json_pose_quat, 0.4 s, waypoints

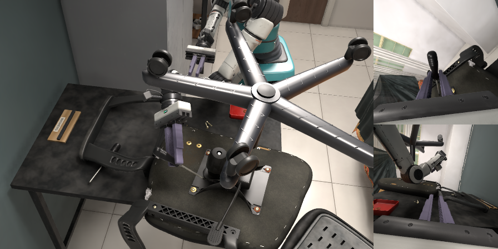R 294 187 847, 26 97 0, 97 -26 0, 18. L 376 743 962, -6 90 -43, 61 -31 -73, 21. Base. Camera 383 1456 1845, -4 -70 -72, -100 3 2
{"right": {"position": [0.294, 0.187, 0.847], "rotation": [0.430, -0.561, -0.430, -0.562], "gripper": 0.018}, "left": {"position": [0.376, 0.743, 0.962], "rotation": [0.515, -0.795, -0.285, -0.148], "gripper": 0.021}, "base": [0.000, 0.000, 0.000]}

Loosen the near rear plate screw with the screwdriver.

{"right": {"position": [0.293, 0.187, 0.847]}, "left": {"position": [0.364, 0.744, 0.969], "rotation": [0.528, -0.665, -0.496, -0.182], "gripper": 0.000}}
